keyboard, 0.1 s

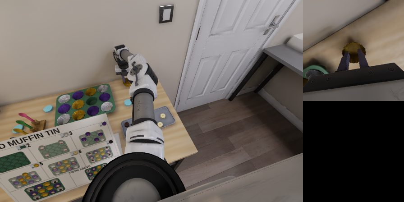R -174 629 675, 0 100 0, 100 0 8, 25. Base. Head -16 52. Camera 669, 0 79 61, 100 0 0

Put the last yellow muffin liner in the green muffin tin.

> f2 z10
